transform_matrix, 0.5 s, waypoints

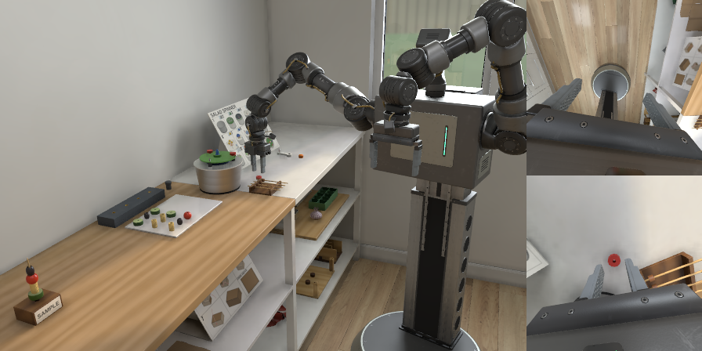R 131 -722 46, 0 0 -100, -2 100 0, 39. L 453 56 300, 0 0 -100, 0 -100 0, 110. Base. Camera 1613 593 743, -71 -62 -34, -64 76 -4
right matrix: -1.000 -0.018 0.002 0.131 -0.018 1.000 0.003 -0.722 -0.002 0.003 -1.000 0.046; gripper: 0.039
left matrix: 1.000 0.001 -0.001 0.453 0.001 -1.000 0.000 0.056 -0.001 0.000 -1.000 0.300; gripper: 0.110
base: 0.000 0.000 0.000

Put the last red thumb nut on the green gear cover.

right matrix: -0.993 -0.117 -0.002 0.132 -0.117 0.993 -0.003 -0.722 0.002 -0.003 -1.000 0.016
